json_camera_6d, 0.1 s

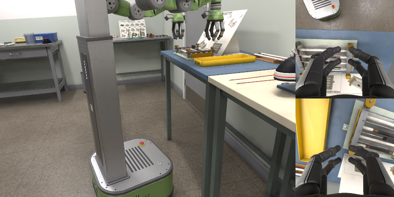R 385 -353 1208, 5 94 35, -44 -29 85, 18, tips 18 -17 147, 18 17 146, -18 17 146, -18 -17 146. L 205 -418 1410, 6 94 35, -18 -33 93, 18, tips 18 17 147, 18 -17 147, -18 -17 147, -18 17 147. Base. Camera 1055, -6 -94 -35
{"right": {"position": [0.385, -0.353, 1.208], "rotation": [-0.895, 0.200, -0.398, -0.442, -0.289, 0.849], "gripper": 0.018, "thumb": [0.018, -0.017, 0.147], "index": [0.018, 0.017, 0.146], "middle": [-0.018, 0.017, 0.146], "ring": [-0.018, -0.017, 0.146]}, "left": {"position": [0.205, -0.418, 1.410], "rotation": [-0.982, 0.114, -0.148, -0.178, -0.334, 0.926], "gripper": 0.018, "thumb": [0.018, 0.017, 0.147], "index": [0.018, -0.017, 0.147], "middle": [-0.018, -0.017, 0.147], "ring": [-0.018, 0.017, 0.147]}, "base": [0.000, 0.000, 0.000]}

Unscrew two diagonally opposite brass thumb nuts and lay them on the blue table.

{"right": {"position": [0.384, -0.354, 1.208], "rotation": [-0.895, 0.200, -0.398, -0.442, -0.290, 0.849], "gripper": 0.018, "thumb": [0.018, -0.018, 0.146], "index": [0.018, 0.018, 0.146], "middle": [-0.018, 0.018, 0.146], "ring": [-0.018, -0.018, 0.146]}, "left": {"position": [0.204, -0.418, 1.410], "rotation": [-0.982, 0.115, -0.147, -0.178, -0.335, 0.925], "gripper": 0.019, "thumb": [0.018, 0.017, 0.147], "index": [0.018, -0.017, 0.147], "middle": [-0.018, -0.017, 0.147], "ring": [-0.018, 0.017, 0.147]}, "base": [0.023, -0.009, 0.059]}
